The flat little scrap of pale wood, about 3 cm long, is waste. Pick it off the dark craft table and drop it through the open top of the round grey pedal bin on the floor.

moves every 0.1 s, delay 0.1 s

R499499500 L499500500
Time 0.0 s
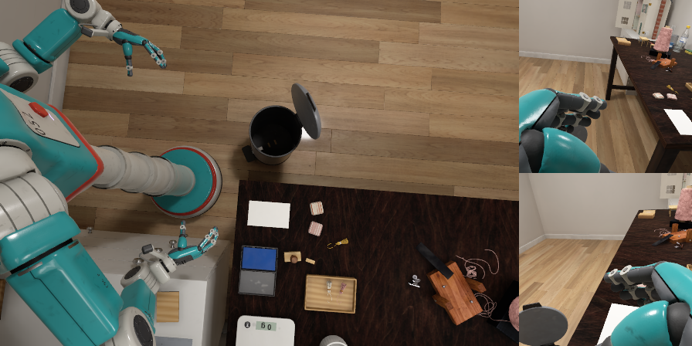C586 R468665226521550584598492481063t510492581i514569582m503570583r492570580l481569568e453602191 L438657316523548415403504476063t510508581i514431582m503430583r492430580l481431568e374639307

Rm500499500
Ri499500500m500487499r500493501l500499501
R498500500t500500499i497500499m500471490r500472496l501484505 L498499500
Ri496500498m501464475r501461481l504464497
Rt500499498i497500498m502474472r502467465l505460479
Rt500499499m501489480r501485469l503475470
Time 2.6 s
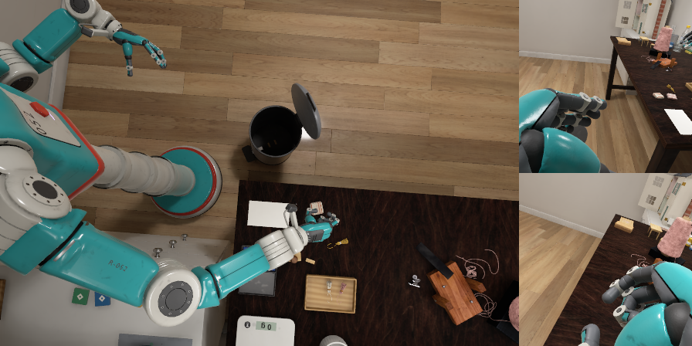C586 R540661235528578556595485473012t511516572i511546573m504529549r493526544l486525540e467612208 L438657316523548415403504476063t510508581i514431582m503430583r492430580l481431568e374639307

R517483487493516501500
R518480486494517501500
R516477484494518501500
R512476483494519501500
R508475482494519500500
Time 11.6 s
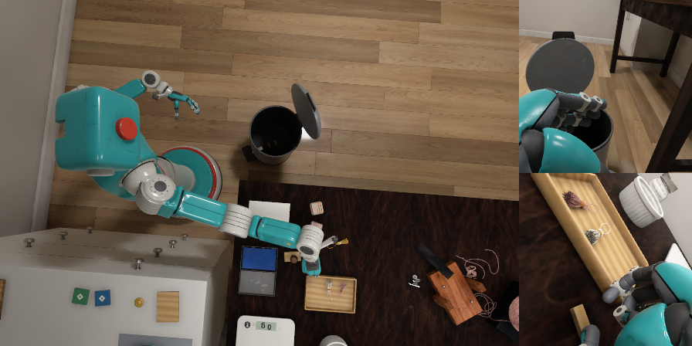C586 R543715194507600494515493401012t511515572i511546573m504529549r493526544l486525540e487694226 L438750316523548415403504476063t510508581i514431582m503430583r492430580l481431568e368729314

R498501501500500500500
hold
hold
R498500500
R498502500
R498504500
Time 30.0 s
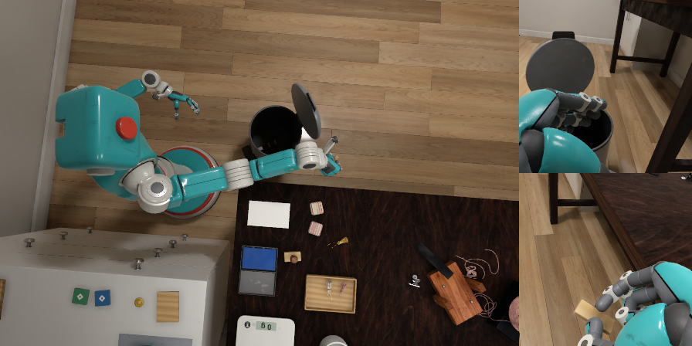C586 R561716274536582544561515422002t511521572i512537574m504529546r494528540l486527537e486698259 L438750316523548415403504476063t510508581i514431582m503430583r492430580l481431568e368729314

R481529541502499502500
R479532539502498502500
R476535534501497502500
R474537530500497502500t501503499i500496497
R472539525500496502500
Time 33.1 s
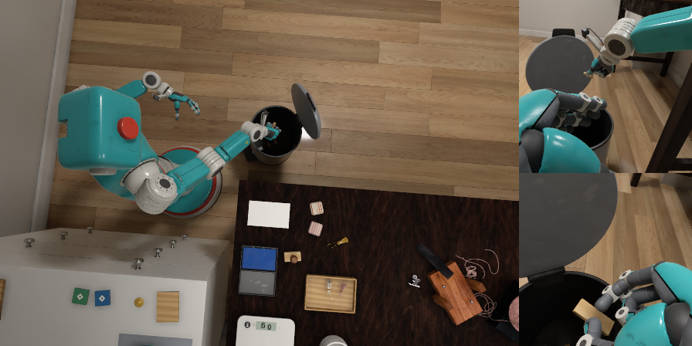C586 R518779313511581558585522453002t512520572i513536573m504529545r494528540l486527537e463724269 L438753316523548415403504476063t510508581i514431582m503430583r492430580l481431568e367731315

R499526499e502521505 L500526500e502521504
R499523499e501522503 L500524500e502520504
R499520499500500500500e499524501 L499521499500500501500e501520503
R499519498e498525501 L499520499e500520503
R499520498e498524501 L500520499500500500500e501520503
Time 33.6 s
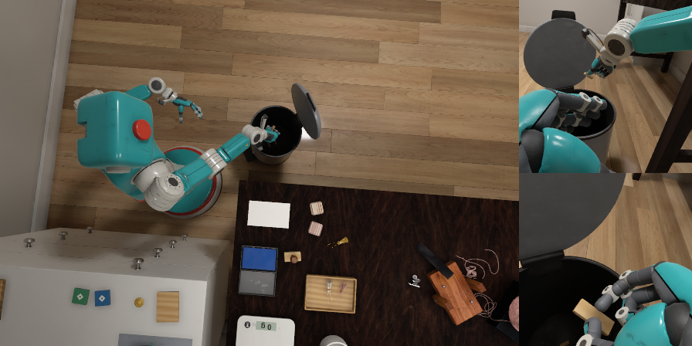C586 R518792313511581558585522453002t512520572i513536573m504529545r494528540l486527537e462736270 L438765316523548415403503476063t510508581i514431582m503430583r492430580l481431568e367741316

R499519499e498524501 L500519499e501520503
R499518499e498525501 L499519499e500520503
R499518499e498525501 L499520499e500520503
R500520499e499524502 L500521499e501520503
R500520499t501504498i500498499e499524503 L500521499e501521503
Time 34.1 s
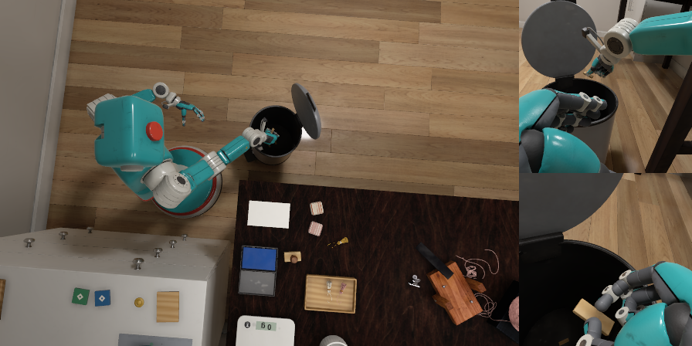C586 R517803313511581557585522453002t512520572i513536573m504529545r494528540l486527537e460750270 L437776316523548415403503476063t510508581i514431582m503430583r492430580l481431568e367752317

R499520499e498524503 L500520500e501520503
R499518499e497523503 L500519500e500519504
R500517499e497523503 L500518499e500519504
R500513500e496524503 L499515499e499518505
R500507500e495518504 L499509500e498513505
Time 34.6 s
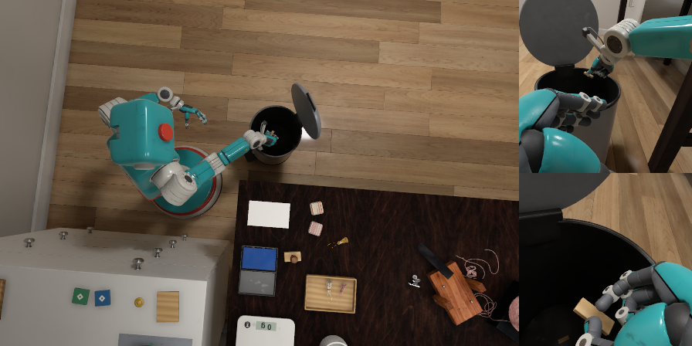C586 R518814313511581557585522453002t512521572i512537573m504529545r494528540l486527537e458763271 L438787316523548415403503476063t510508581i514431582m503430583r492430580l481431568e366762319

Re497507504 L500502500e500506504
L500499499500500499500e501501502
L500500499
hold
hold
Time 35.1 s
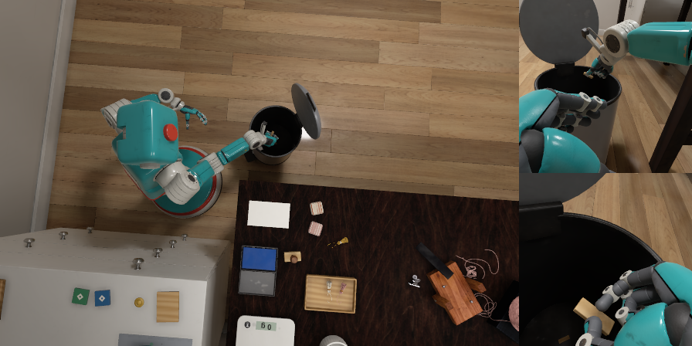C586 R518816313511581558585522453002t512521572i512537573m504529545r494528540l486527537e456768272 L438789316523548415403504476063t510508581i514431582m503430583r492430580l481431568e365765320

R500498499t500502499i500498499
R500497499t500501500i500499500
R499497499t500498500i500502500e503501496
R499497499t500496500i500504500e504501495
R499497499t500494501i500509500e503500496
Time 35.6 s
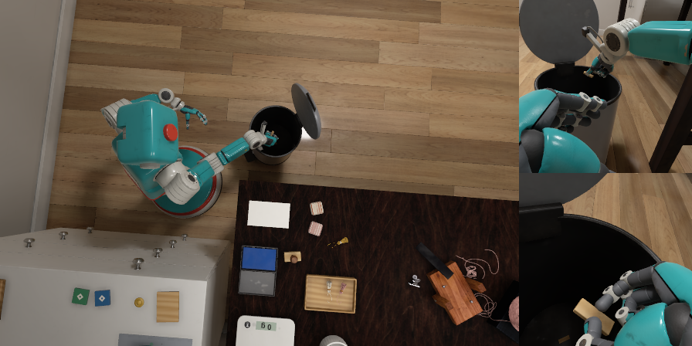C586 R518815314511581558585523453003t512520572i512537574m504529545r494528540l486527537e456768271 L438790317523548415403504476063t510508581i514431582m503430583r492430580l481431568e365765320

R499495499t498484501i498519500m500500502r500499502l500500501e502500497
R498490498t499481505i498525505m500500503l500499502e500502494
R496482497t499479506i498522506r500499502e498504491
R493468495499500500500l500499502e498506486
R490456493t499493502m500500501r500500501e501505482
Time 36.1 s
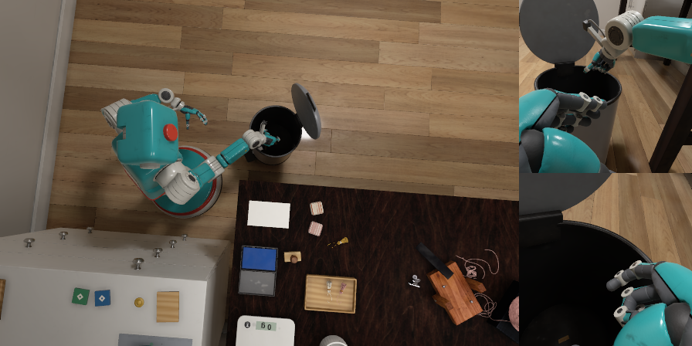C586 R517811313511581558585522453038t511499577i510565579m504529548r494527542l486526538e456770268 L438790316523548415403504476063t510508581i514431582m503430583r492430580l481431568e365765320

R487451493499501500500r500500501e507503482
R486452493498501500500r500500501e513500484
R488464494e514498489
R492477496e512497493
R496488498
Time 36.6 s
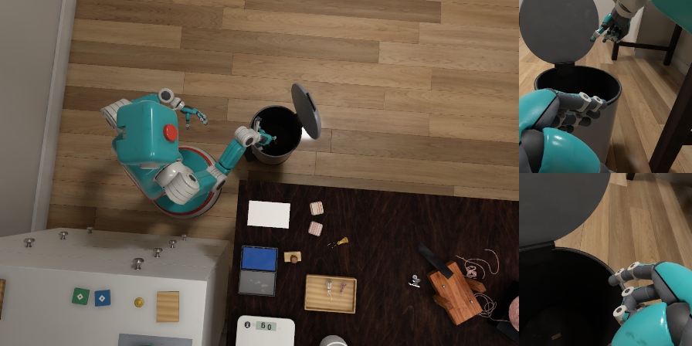C586 R511788310511583555585521451047t510492579i510569580m504529549r494526543l486525539e459771259 L438790316523548415403504476063t510508581i514431582m503430583r492430580l481431568e365765320

hold
hold
hold
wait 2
R500501500
hold
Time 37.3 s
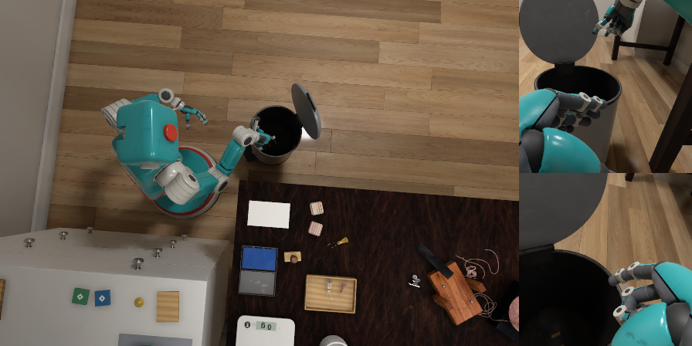C586 R510785309511583555585521451047t510492579i510569580m504529549r494526543l486525539e461771258 L438790316523548415403504476063t510508581i514431582m503430583r492430580l481431568e365765320

R500500500
hold
hold
hold
hold
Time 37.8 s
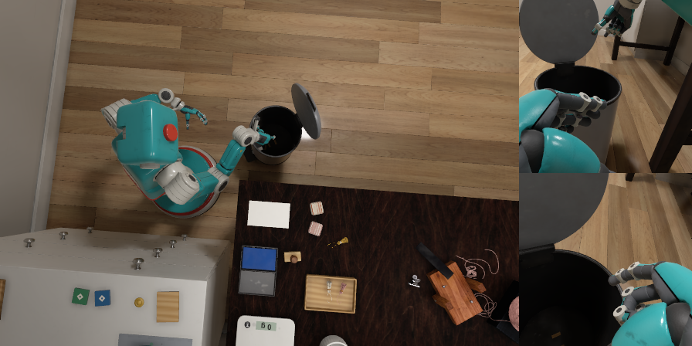C586 R510786310511583555585521451047t510492579i510569580m504529549r494526543l486525539e461771258 L438790316523548415403504476063t510508581i514431582m503430583r492430580l481431568e365765320

hold
hold
hold
hold
hold
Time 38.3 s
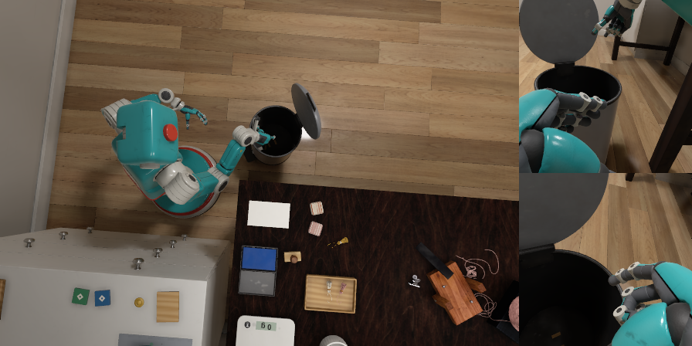C586 R510786310511583555585521451047t510492579i510569580m504529549r494526543l486525539e461771258 L438790316523548415403504476063t510508581i514431582m503430583r492430580l481431568e365765320

done
